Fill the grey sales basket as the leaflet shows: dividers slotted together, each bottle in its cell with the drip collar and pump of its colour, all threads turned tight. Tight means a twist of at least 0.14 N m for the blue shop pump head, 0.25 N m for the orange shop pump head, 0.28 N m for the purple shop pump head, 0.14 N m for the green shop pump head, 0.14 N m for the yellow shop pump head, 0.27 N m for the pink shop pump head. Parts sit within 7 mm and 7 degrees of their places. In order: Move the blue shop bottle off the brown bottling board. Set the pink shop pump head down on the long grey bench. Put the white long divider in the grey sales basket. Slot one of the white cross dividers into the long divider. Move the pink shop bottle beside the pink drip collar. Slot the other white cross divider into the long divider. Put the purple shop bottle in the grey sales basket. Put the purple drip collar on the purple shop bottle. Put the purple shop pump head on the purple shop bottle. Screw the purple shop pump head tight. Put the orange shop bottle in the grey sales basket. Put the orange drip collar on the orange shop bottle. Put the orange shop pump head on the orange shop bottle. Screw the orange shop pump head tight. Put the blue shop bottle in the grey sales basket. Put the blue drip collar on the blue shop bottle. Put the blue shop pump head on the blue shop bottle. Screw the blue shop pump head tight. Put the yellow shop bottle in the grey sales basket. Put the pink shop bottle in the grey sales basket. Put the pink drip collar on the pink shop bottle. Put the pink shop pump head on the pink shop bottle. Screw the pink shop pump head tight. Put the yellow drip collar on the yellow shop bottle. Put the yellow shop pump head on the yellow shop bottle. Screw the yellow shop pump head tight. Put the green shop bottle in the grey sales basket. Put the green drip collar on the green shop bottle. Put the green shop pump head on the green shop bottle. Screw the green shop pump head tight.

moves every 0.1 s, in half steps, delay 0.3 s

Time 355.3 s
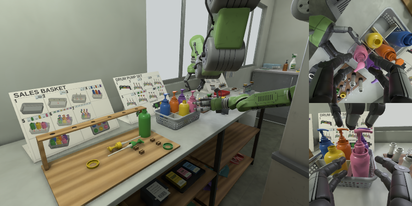C518 R567580495427524564566500575068t519458647i518542647m482542647r482458646e651528399 L558556498499600500400499510040t518528647i518472647m482472647r482528647e553517424

R497498497
hold
hold
hold
L499498496500488500500
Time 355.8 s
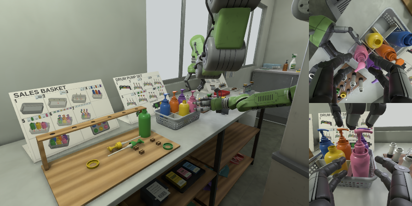C518 R566580494427524564566500575068t519458647i518542647m482542647r482458646e651528399 L558556498499600500400499510040t518528647i518472647m482472647r482528647e553517424

L499502496500478500500
L497514497
L496530495500496500500
L496542495
L499548496
